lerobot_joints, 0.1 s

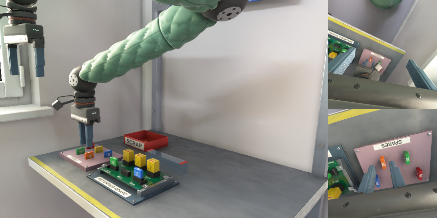R joints 89 24 -116 113 77 -67 105, 608 26 74, 0 0 -100, 22 97 0, 30. L joints 143 14 -141 143 -70 34 -86, 440 59 311, 0 0 -100, 0 100 0, 110. Torso joints 792. Camera 27 -640 342, 84 52 -18, 53 -85 1
{"right_j1.pos": 88.8, "right_j2.pos": 23.7, "right_j3.pos": -115.8, "right_j4.pos": 113.1, "right_j5.pos": 77.3, "right_j6.pos": -66.6, "right_j7.pos": 105.2, "right_grip.pos": 27, "left_j1.pos": 143.4, "left_j2.pos": 13.9, "left_j3.pos": -141.3, "left_j4.pos": 142.9, "left_j5.pos": -70.2, "left_j6.pos": 34.0, "left_j7.pos": -86.4, "left_grip.pos": 100, "t1.pos": 791.7}

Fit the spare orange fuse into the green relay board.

{"right_j1.pos": 88.4, "right_j2.pos": 23.6, "right_j3.pos": -115.9, "right_j4.pos": 112.4, "right_j5.pos": 77.1, "right_j6.pos": -66.3, "right_j7.pos": 104.8, "right_grip.pos": 22, "left_j1.pos": 143.4, "left_j2.pos": 14.0, "left_j3.pos": -141.3, "left_j4.pos": 142.9, "left_j5.pos": -70.2, "left_j6.pos": 34.1, "left_j7.pos": -86.4, "left_grip.pos": 100, "t1.pos": 791.6}
